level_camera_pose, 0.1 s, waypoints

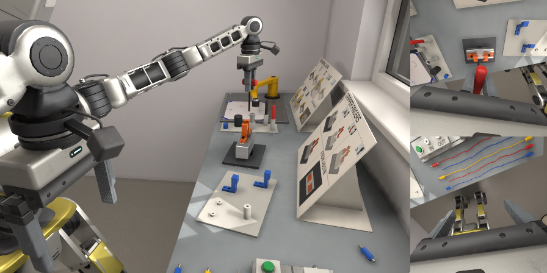R -169 249 279, 0 100 0, -30 0 -95, 110. L 149 295 1012, 0 100 -1, -58 -1 -81, 17. Base. Camera 577, -2 43 90, 100 4 0
R458562320500600500470500405110 L537574503500600499442499419017 B500500500

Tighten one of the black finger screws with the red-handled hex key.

L538577508500600500449500414000
